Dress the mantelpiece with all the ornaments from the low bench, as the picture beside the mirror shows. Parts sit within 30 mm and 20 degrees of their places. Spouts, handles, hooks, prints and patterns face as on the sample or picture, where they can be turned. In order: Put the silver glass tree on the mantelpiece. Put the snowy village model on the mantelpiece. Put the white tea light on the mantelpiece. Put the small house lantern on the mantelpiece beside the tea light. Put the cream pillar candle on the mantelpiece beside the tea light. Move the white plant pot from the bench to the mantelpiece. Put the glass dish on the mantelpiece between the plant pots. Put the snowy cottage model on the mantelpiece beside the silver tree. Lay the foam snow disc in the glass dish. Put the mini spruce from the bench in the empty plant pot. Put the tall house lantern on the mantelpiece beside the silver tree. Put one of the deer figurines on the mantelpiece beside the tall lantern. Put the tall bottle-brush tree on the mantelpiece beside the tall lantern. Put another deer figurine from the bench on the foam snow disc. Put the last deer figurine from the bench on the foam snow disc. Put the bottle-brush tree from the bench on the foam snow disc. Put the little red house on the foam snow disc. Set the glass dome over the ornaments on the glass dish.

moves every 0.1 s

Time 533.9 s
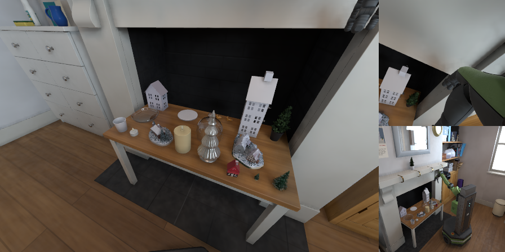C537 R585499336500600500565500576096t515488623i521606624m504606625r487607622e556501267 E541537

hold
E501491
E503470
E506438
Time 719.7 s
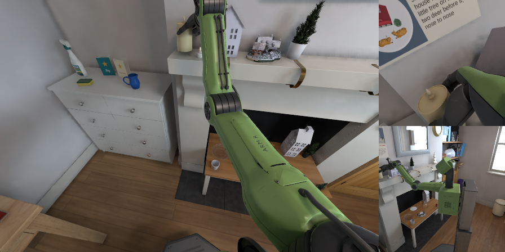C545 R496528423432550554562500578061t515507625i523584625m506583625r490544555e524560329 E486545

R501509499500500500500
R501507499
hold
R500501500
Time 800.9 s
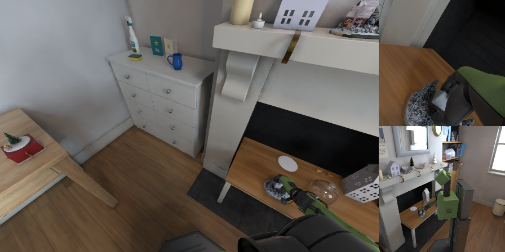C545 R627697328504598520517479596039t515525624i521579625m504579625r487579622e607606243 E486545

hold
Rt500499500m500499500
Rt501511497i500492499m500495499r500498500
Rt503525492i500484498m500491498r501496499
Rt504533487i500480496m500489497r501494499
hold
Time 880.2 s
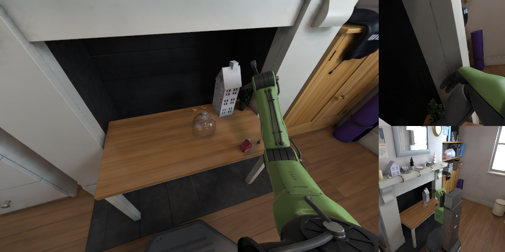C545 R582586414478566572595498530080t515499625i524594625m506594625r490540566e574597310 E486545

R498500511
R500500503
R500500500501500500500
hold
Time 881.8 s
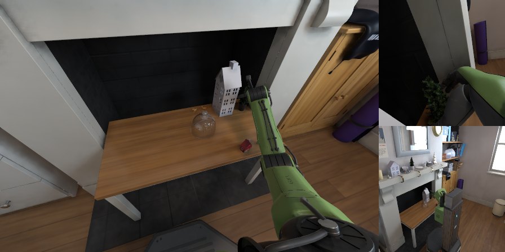C545 R581603417475564572595500532080t515499625i524594625m506594625r490540566e574603306 E486545

Rt500504500m500495500
Ri500495500m500495500
Rt500503500i500495500m500495500
Rt500503500i500494500m500495500
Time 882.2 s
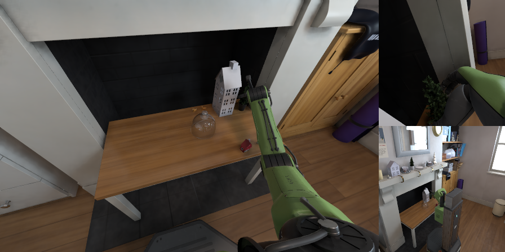C545 R581603417475564572595500532070t515503625i524588625m506588625r490540566e574603306 E486545

Rt500503500i500495500m500495500
Rt500503500i500495500m500495500
Rt500504500i500495500m500495500
Ri500495500m500495500
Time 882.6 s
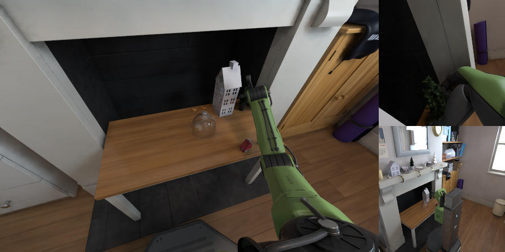C545 R581603417475564572595500533059t515507625i524581625m506582625r490540566e574603306 E486545

Rt500504500i500495500m500495500
Rt500504500i500495500m500495500
Rt500499500i500495500m500499500
Rt500502500i500499500m500499500
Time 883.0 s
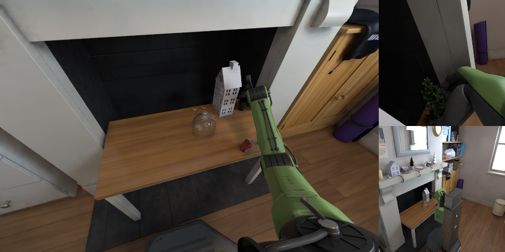C545 R581603417475564572595500533053t515509625i524576625m506578626r490540566e574603306 E486545

Rt500507500i499499500m500497499r500501498
Rr500500497
Ri499498500r500500497
Ri500497499m500496499r500500497
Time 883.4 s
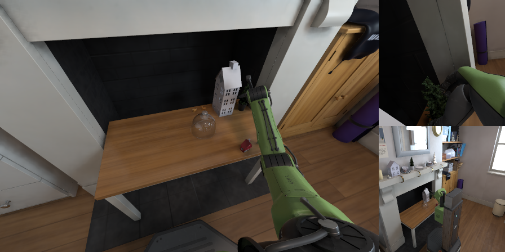C545 R581602417475564572595500532053t515510625i523577626m506578625r490540563e574603306 E486545

Rr500500497
Rr500501498
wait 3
Ri500497500r500501499
hold
hold
R499495499
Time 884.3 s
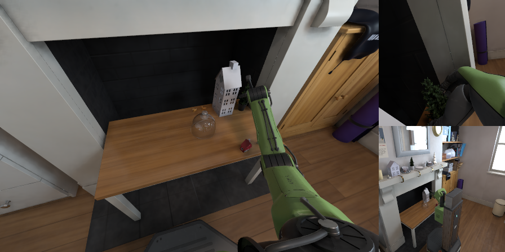C545 R581602417475564572595500532052t515510625i524576625m506577625r490542559e574603306 E486545

R499489499
R500482500500501500500
R500478498
R500473489500502499500
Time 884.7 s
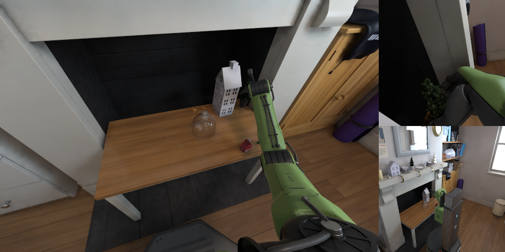C545 R581594416476564573595500531052t515510625i524576625m506577625r490542559e573601308 E486545

R501470478500503499500
R503467469500505498500
R506465465500506497500
R511463466500506496500
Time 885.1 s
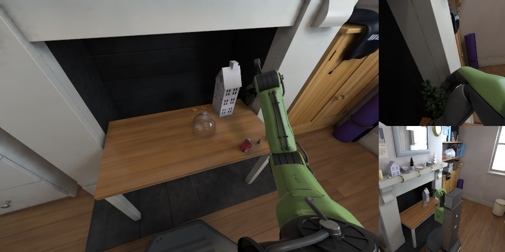C545 R583580402484565575597496524052t515510625i524576625m506577625r490542559e579599306 E486545

R516462468501507496500
R521462469501508495500
R524463470500508495500
R526464471501508494500
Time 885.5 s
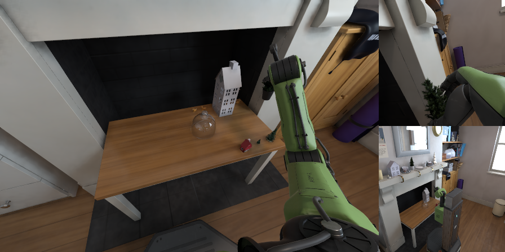C545 R593563389498564576599489512052t515510625i524576625m506577625r490542559e588592304 E486545

R527465471501508494500
R528466471501509494500
R528466472501509494500
R529466472501508493500
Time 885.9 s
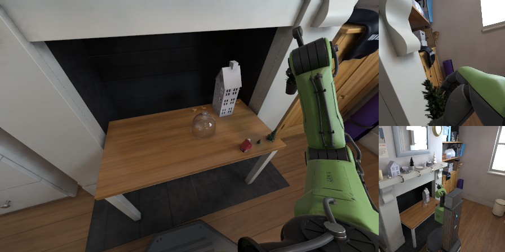C545 R606548377514563577598479499052t515510625i524576625m506577625r490542559e598583301 E486545

R529466472501509493500
R529467472501509493500
R529468473500509493500
R529468472500509493500
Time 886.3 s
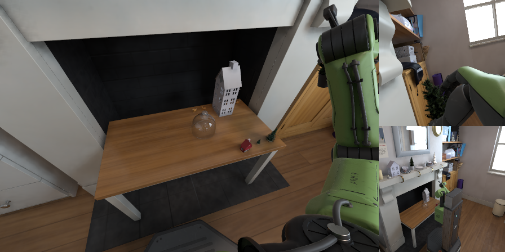C545 R620534365531559574594469486052t515510625i524576625m506577625r490542559e606573295 E486545

R528469473501508493500
R524474477501507494500
R517481483500505496500
R509490491500503498500
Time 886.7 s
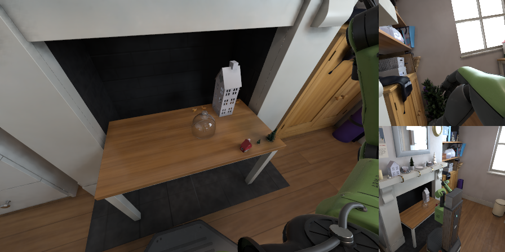C545 R629523356542556571590462477052t515510625i524576625m506577625r490542559e612564289 E486545

hold
hold
hold
hold
R500498499t501507499m500497500
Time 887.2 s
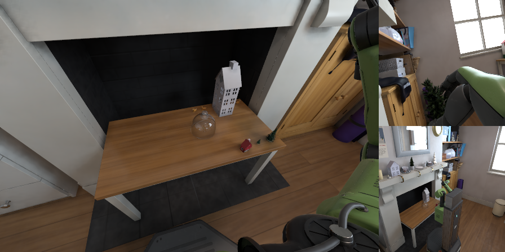C545 R629523355542556571590462477052t515510625i524576625m506577625r490542559e613564288 E486545

R500495499e500496499
R500492500e500492499
R499488500e500488499
R499485500e500485500
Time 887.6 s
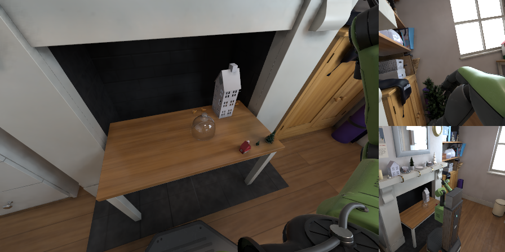C545 R630523355542556571590462476052t515510624i524576625m506578626r490542559e613565288 E486545

R499482500e500483500
R499480500e500481500
R500477500e500479500
R500474500e500478501
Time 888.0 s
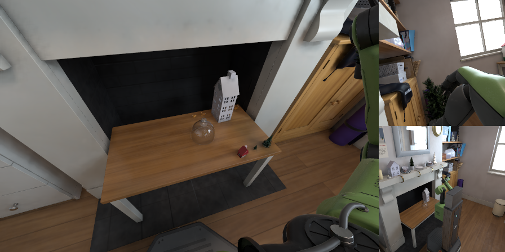C545 R630523355542556571590462477052t515510624i524576625m506578626r490542559e613565289 E486545

R499473501e499478501
R499475501e500478501
R499476500e500478500
R499476500e500478500
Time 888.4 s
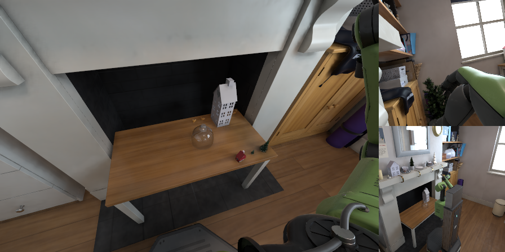C545 R630522355542556572590462477052t515510624i524576625m506578626r490542559e612565289 E486545

R499475500e500478500
R499476501e500478500
R499477501e500478499
R499478501e500478499
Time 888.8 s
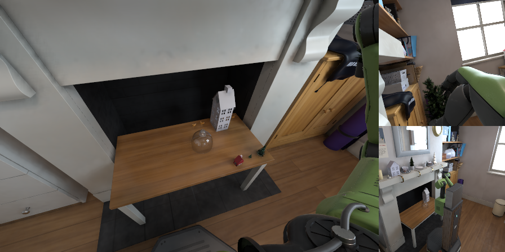C545 R630522355542556572590462477052t515510624i524576625m506578626r490542559e612565289 E486545

R499477501e500478499
R499476500e500478500
R499476500e500478500
R499476501e500478500
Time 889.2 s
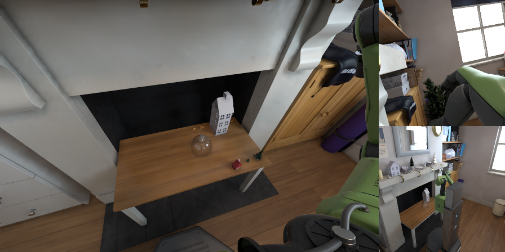C545 R630522355542556572590462477052t515510624i524576625m506578626r490542559e612565289 E486545

R499478501e500478499
R499478501e500478499
R499476500e500478500
R499475500e500478500
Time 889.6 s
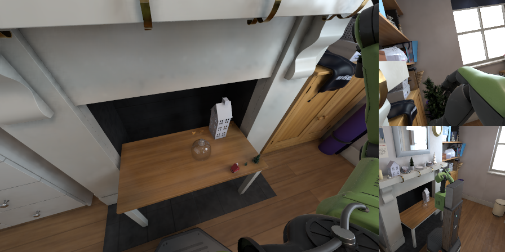C545 R630522355542556572590462477052t515510624i524576625m506578626r490542559e612565289 E486545

R499475500e500478500
R499478501e500478499
R499478501e501478499
R499477500e500478499
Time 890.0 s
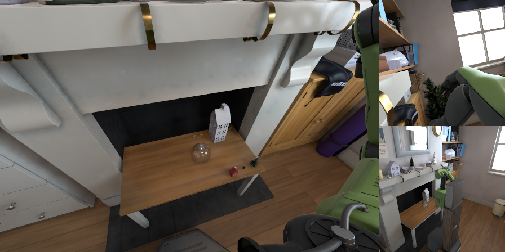C545 R630522355542556572590462477052t515510624i524576625m506578626r490542559e612565289 E486545

R499475500e500478500
R499476500e500478500
R499477501e500478500
R499477501e500478500
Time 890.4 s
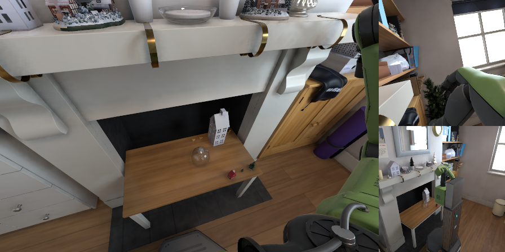C545 R630522355542556572590462477052t515510624i524576625m506578626r490542559e612565289 E486545

R500477501e500478500
R499477500e500478499
R499476500e500478500
R499476500e500478500
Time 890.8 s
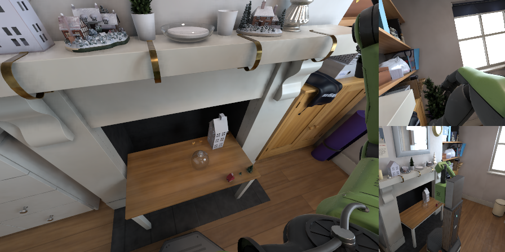C545 R630522355542556572590462477052t515510624i524576625m506578626r490542559e612565289 E486545

R499476501e500478500
R499477501e500478499
R499478500e501478499
R499480500e501479498
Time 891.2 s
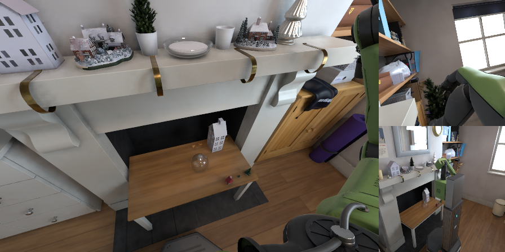C545 R630522355542556572590462477052t515510624i524576625m506578626r490542559e613565289 E486545

R499483500e501480498
R500486500e501484498
R500489500e500489499
R500493500e500494500
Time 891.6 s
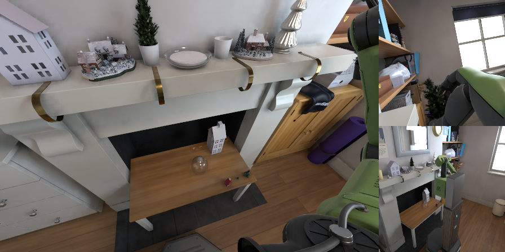C545 R630523355542556571590462476052t515510624i524576625m506578626r490542559e613564288 E486545

R500496500
hold
hold
hold
R499497499
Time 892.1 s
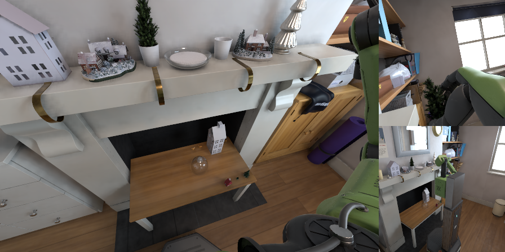C545 R630523355542556571590462477052t515510624i524576625m506578626r490542559e613564289 E486545

R499492499e501492499
R499486500e501485499
R499480500e500480499
R499475500e500478501
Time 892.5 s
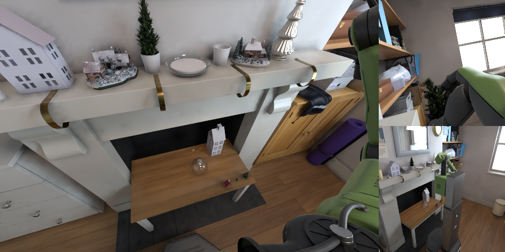C545 R629523355542556571590462477052t515510624i524576625m506578626r490542559e613565288 E486545

R500471500e499477502
R500474500e500477501
R499476500e500478500
R499476501e500478500
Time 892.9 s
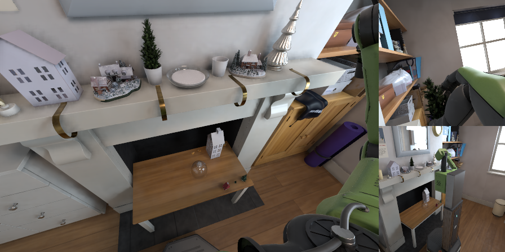C545 R630522355542556572590462477052t515510624i524576625m506578626r490542559e612565289 E486545

R499476501e500478500
R499477500e500478500
R499476500e500478500
R499476500e500478500
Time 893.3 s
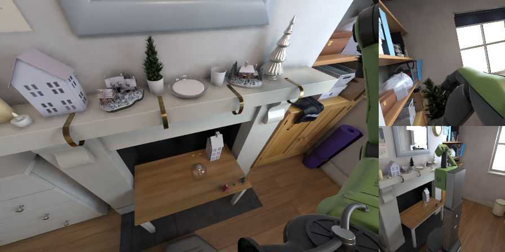C545 R630522355542556572590462477052t515510624i524576625m506578626r490542559e612565289 E486545

R499477501e500478499
R499480501e501479499
R499484500e501480497
R499490500e501487498
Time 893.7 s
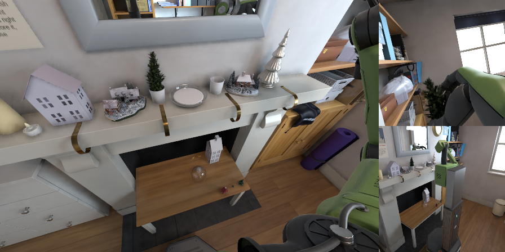C545 R630523355542556571590462476052t515510624i524576625m506578626r490542559e613565289 E486545

hold
hold
hold
B494500500
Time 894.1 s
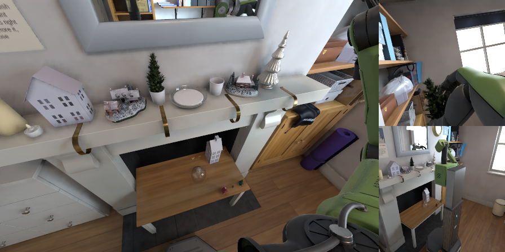C545 R630523355542556571590462476052t515510624i524576625m506578626r490542559e613564288 E486545

B482500501
B467500502
B455500502
B446500503
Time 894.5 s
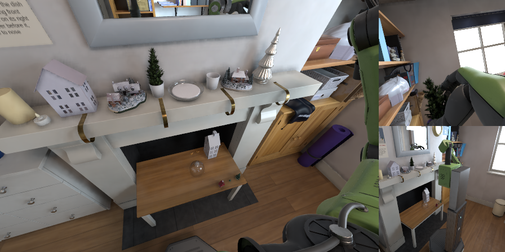C545 R630523355542556571590462476052t515510624i524576625m506578626r490542559e612564291 E486545

B442500503
R499499500 B442500504
B448500503
B457500503
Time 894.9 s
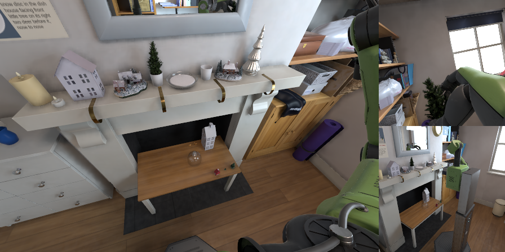C545 R629523355542556571590462476052t515510624i524576625m506578626r490542559e612564292 E486545

B469500502
B483500501
Rt500506500i499497500m500496499
hold
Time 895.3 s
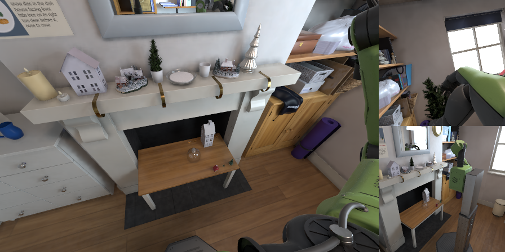C545 R629523356542556571590462477052t515510624i524577625m506578626r490542559e613564289 E486545

hold
hold
hold
hold
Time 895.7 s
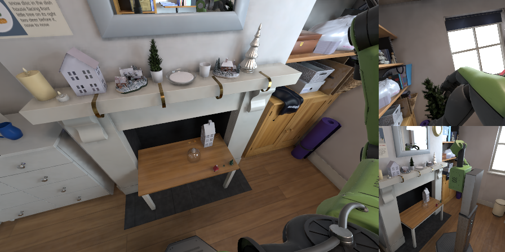C545 R630523355542556571590462476052t515509624i524576625m506577625r490542559e613564289 E486545

hold
hold
hold
hold
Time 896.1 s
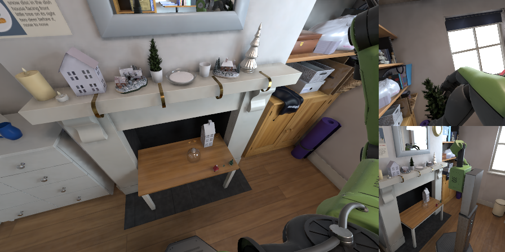C545 R630523355542556571590462476052t515509624i524576625m506577625r490542559e613564288 E486545

R491501506500496502500
R481503515500491503500
R471504524499487505500
R464504529499485506500
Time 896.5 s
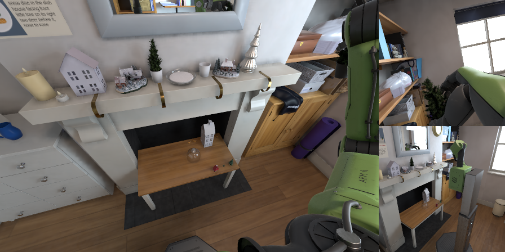C545 R620525363528559576594468490052t515510624i523576625m506577625r490542559e607567296 E486545

R460504531499484507500
R459503530498485507500
R458503529498485506500
R456503529498486506500
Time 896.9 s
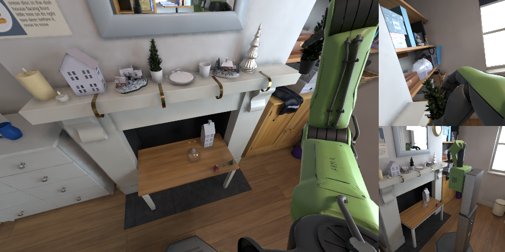C545 R601527376504563578597478513052t515510624i523576625m506577625r490542559e592571310 E486545

R456502528498486506500
R456501528497487506500
R455502527497487506500
R455502527497487505500
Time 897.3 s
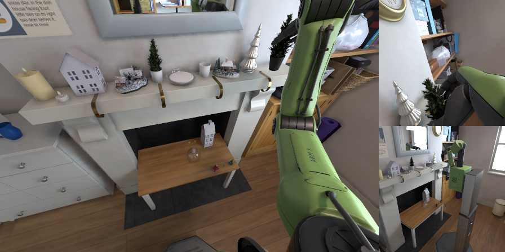C545 R581528388482566573593487534052t515510624i524576625m506577625r490542559e576570321 E486545

R455501527497488505500
R454501526497488505500
R454501526497488504500
R454501526498489504500
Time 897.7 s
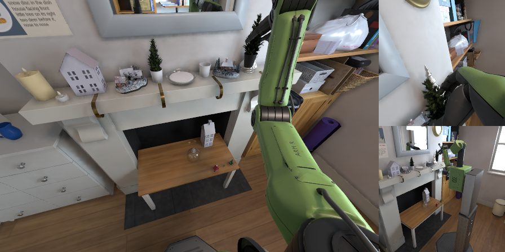C545 R560529400465567565586496551052t515510624i524576625m506577625r490542559e561567327 E486545

R454501527498489504500
R454501527498489503500
R455501527498490503500
R455502528499491503500
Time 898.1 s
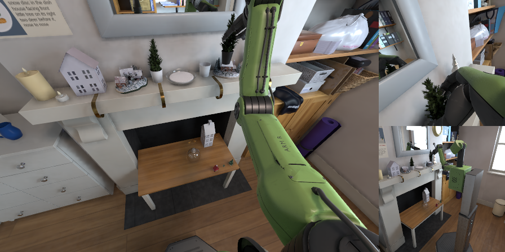C545 R540530412452568556577502564052t515510624i524576625m506577625r490542559e547562330 E486545

R456503529501491502500
R460504529502492501500
R468505527503494501500
R478505522504496501500
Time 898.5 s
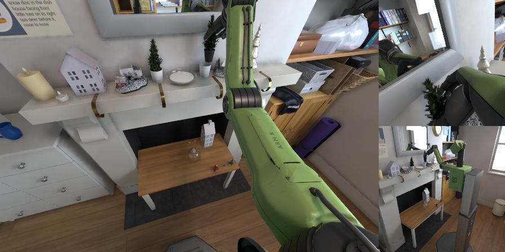C545 R524532424445566552570501572052t515510624i524576625m506577625r490542559e538556330 E486545

R489503512
hold
hold
hold
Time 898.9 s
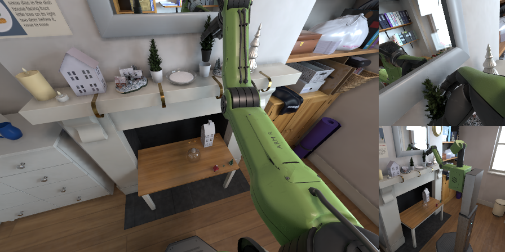C545 R522533426444564553569500572052t515510624i524576625m506577625r490542559e536556331 E486545

hold
hold
R497507499
R495514498501500500500
R497520499
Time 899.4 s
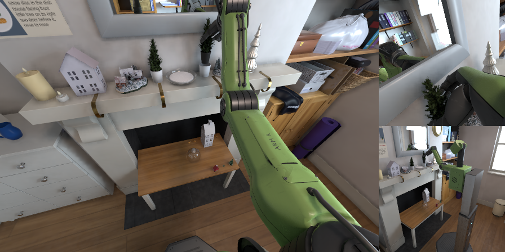C545 R521536425444564553569500572052t515510624i523576625m506577625r490542559e536560330 E486545

R501522500500501500500
R501523500
R500522500
R499517500
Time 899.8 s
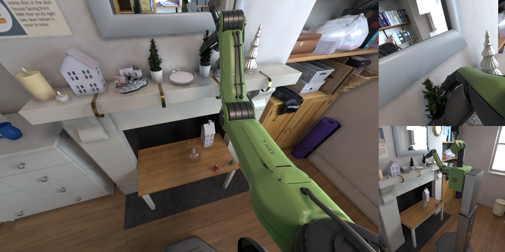C545 R521546425445564554570500572052t515510624i524576625m506577625r490542559e536568329 E486545

R499511499500500500500
R500509499
R500507500
R500504500
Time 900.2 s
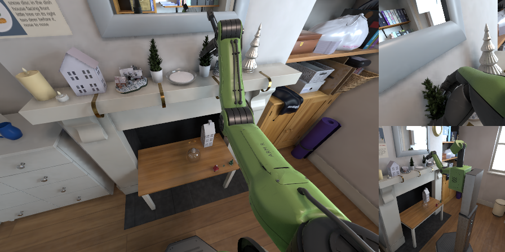C545 R521550425445564554570500571052t515510624i524576625m506577625r490542559e537572328 E486545

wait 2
Rt500503500i500499500m500498500
Rt500499500i500499500m500499500
Rt500498500i500502500m500502500
Rt500497500i500503500m500503500
